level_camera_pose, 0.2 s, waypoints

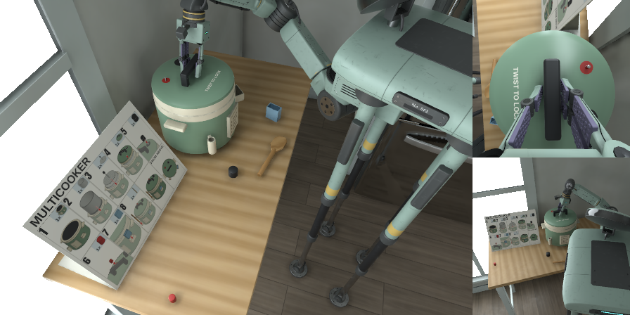R -137 643 852, -11 95 -29, -93 0 37, 31. Base. Camera 911, 0 79 62, 100 0 0
R466661463489595471407500537031 B500500500

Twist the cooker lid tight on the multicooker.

R466661463488595472408500539042
